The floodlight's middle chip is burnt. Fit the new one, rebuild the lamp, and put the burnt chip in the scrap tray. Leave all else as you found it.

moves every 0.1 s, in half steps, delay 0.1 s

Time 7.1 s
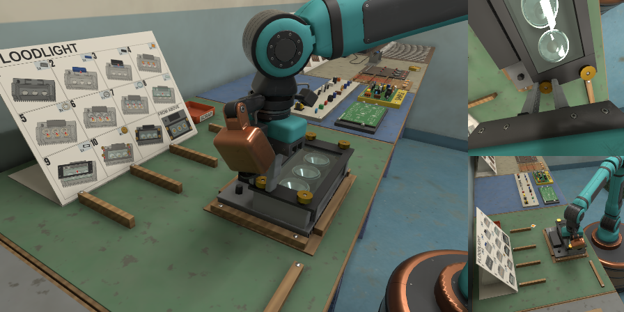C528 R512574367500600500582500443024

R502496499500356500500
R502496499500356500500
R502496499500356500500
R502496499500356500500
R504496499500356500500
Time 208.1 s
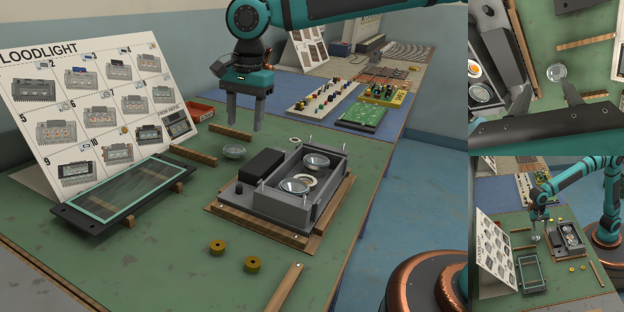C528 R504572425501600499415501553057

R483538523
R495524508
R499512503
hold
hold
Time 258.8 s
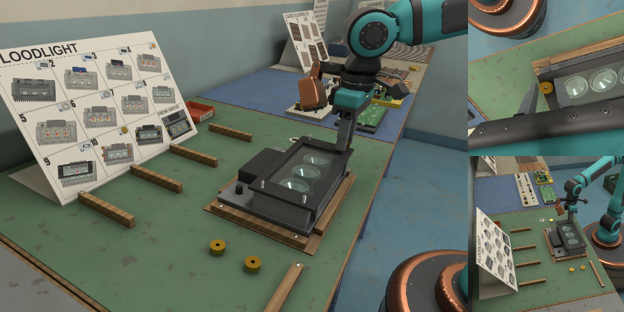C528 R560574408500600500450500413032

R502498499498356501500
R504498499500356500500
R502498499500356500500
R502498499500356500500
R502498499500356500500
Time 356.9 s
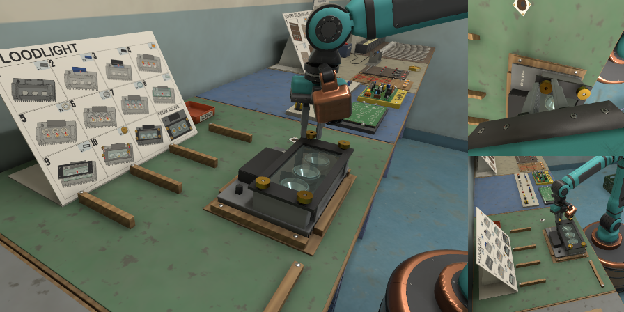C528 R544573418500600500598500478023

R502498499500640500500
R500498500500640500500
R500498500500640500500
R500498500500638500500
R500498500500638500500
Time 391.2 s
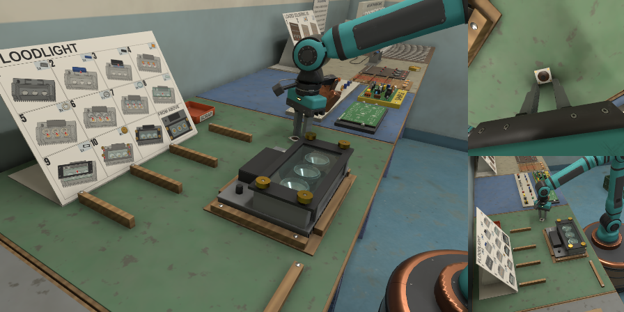C528 R549593460500600500455500589027

R502454499
R489442506500504500500
R466430519500510500500
R432430535500518500500
R396444553500522500500
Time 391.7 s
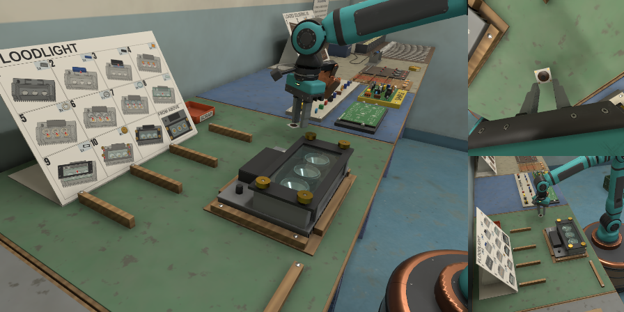C528 R544580462500600500459500591027

R371464566500524500500
R358482573500524500500
R353492575501524502500
R353496575501524502500
R353498575501524502500
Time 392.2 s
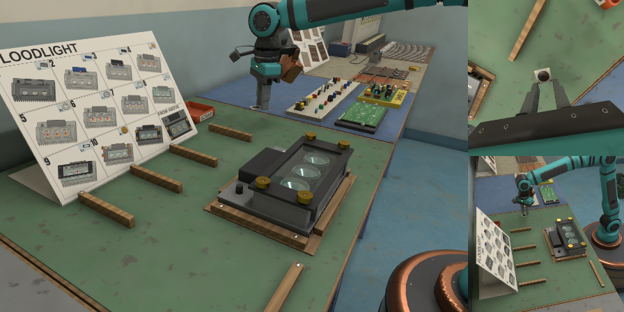C528 R515576477501600500476500597027

R355498574501524502500
R362500571501524502500
R373500565499524503500
R391502557499524503500
R407502549501526502500
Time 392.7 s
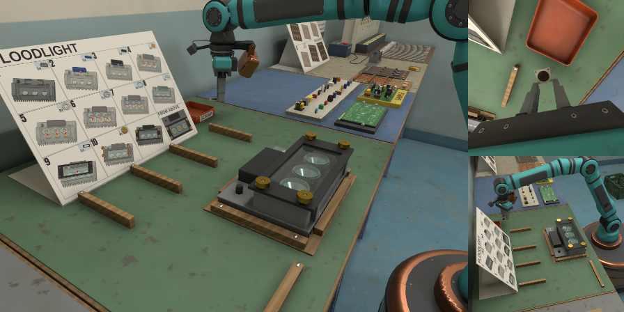C528 R487576491500600500493500600027

R428504537501522502500
R448504527501518502500
R468504518500512500500
R484502510
hold
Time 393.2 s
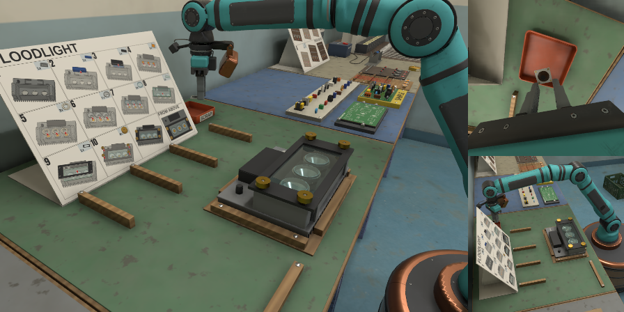C528 R476578496500600500505500600027

R500498500501500502500
hold
hold
hold
R499512504
R497526510
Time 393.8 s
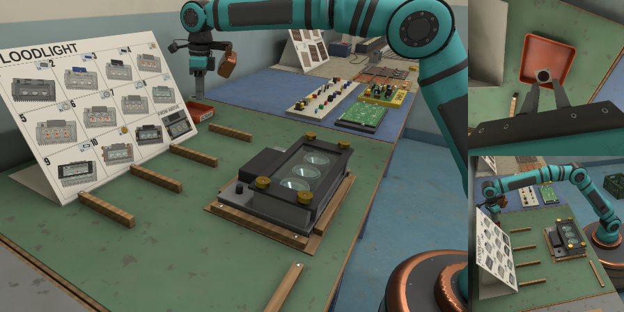C528 R475578496500600500505500600027

R497544510
R498550507
R501552502
R502548499
R502540499
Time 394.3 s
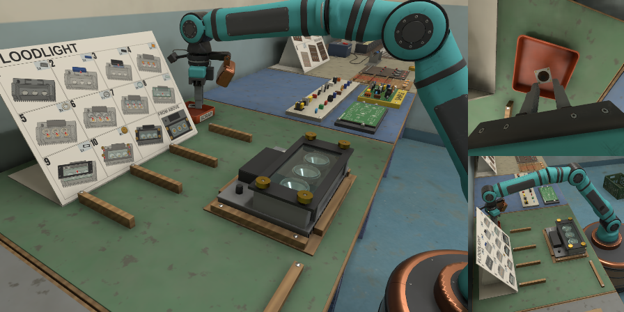C528 R474587498500600500505500600027

R502528499
R502516499
hold
hold
hold
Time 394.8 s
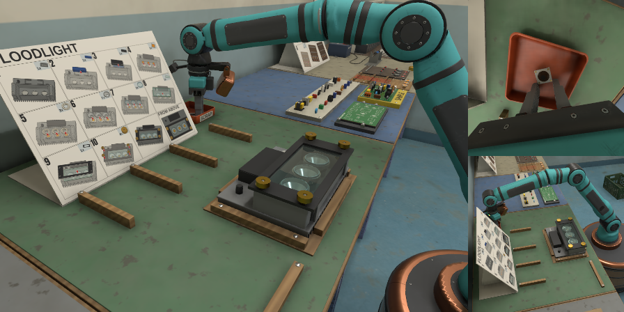C528 R474593498500600500505500600027

R504496499500500500509
hold
hold
hold
R503494501
R503484501
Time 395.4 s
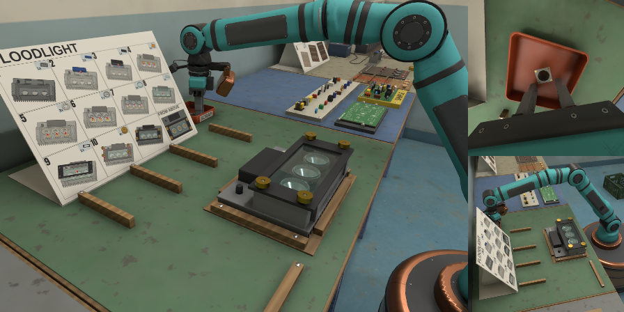C528 R474593498500600500505500600036

R503472501
R502454499
R502438499
R506420498
R511404494
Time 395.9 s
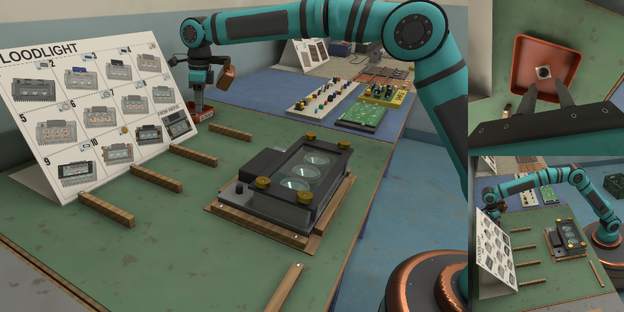C528 R474586498500600500505500600036

R523396487
R536396481
R548416474
R556436471
R556462471
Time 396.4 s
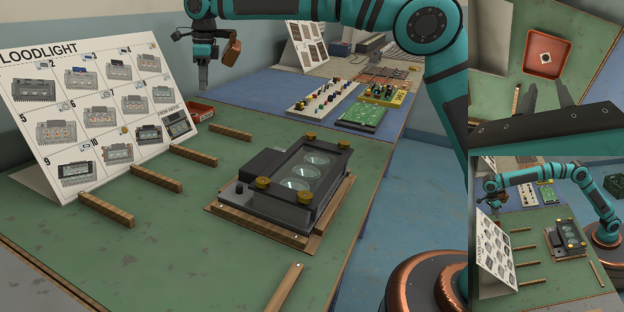C528 R479568495500600500505500600036

R548480474
R532490484
R518496491
hold
hold
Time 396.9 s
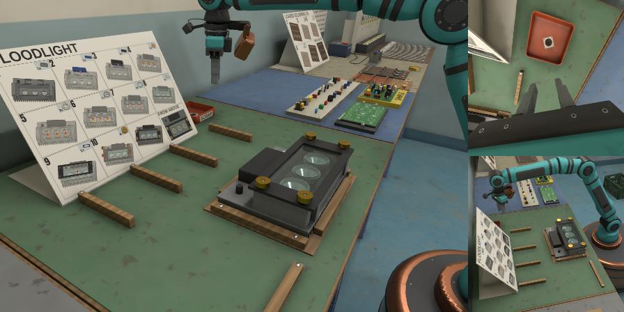C528 R487563491500600500505500600036

hold
hold
hold
hold
hold
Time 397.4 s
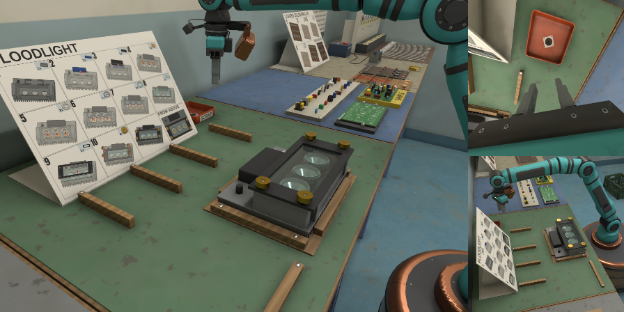C528 R487563491500600500505500600036

hold
hold
hold
hold
hold
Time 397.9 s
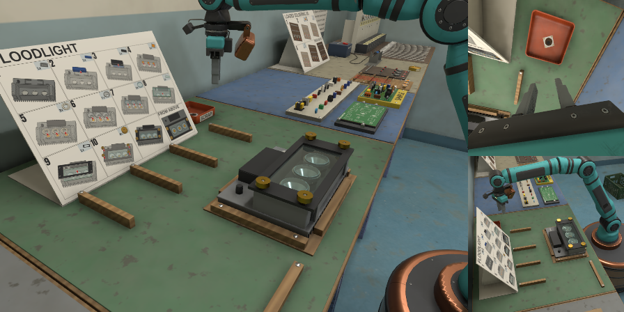C528 R487563491500600500505500600036

done
